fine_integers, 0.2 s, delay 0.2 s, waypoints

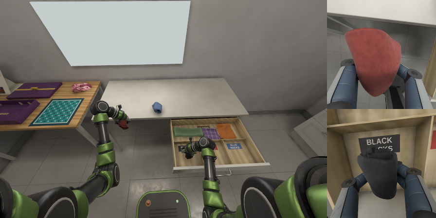R 423 -208 735, 16 0 -99, 0 -100 0, 13, tips 0 -15 144, 12 16 146, -12 15 146. L 590 256 922, 22 0 -98, 0 -100 0, 15, tips 0 15 144, 12 -16 146, -12 -17 146. Base. Head -3 49. Camera 111 -4 1606, 66 -3 -75, -5 -100 0
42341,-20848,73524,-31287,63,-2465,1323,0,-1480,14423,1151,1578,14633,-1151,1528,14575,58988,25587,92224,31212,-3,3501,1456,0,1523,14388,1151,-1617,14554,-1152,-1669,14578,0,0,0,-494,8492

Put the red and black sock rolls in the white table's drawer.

42142,-20838,69724,-31321,65,-2087,79,0,-1034,14301,1152,1134,14478,-1152,1206,14474,59039,25589,92160,31289,-36,3317,151,0,1106,14233,1151,-1317,14478,-1151,-1346,14488,-34,-29,0,-513,8511
